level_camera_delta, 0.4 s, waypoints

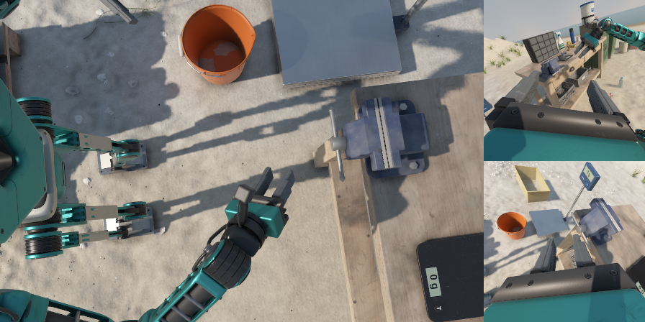R 71 803 62, 45 56 70, 86 -48 -17, 35. L -173 726 388, 74 7 -67, -63 41 -66, 94. Camera 1831, 0 99 12, 100 0 0

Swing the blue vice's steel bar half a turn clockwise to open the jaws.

R565557611461511472500 L500500500
